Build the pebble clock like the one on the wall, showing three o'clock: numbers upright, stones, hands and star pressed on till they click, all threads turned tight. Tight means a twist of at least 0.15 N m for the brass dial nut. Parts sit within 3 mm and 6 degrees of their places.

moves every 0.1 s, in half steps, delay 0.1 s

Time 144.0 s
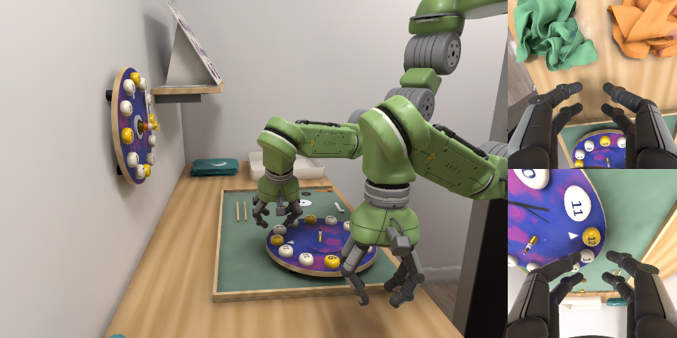C517 R512591444499588548400500498034t518476647i518527648m482523646r482477646e573541462 L546586364500600500401500512029t519523647i518477646m482477646r482522646e612549395

R501490504
R503496504
hold
R502498502
hold
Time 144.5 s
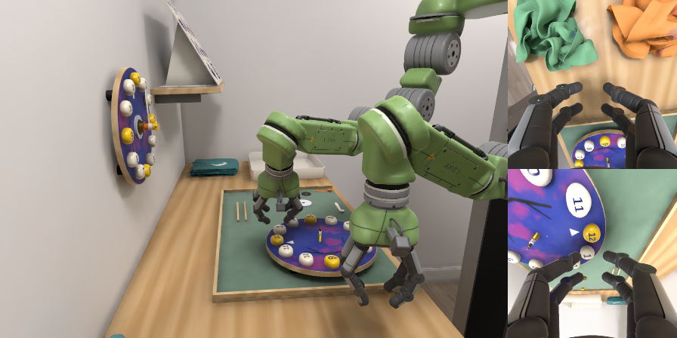C517 R512589444499588548400500498031t518476647i518524647m482523646r482477646e573539462 L546587363500600500401500512029t519523647i518477646m482477646r482522646e612549395

hold
hold
Rt500493502i500507501m500508502r500492502
Rt500477505i500523504m500524505r500476505
Rt500461502i500540502m500540502r500460502
Rt500463498i500542498m500542498r500458498
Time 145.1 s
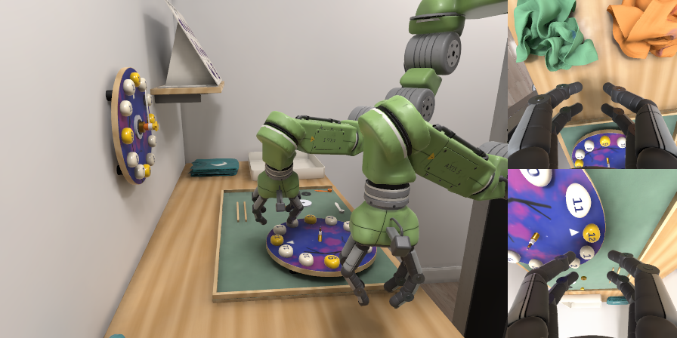C517 R512589444499588548400500498075t518454652i518545651m482545651r482455651e573539461 L546587363500600500401500512029t519523647i518477646m482477646r482522646e612549395

Rt500472495r500471495
Ri500514496m500515496
Rm500505498
hold
Rr500499500
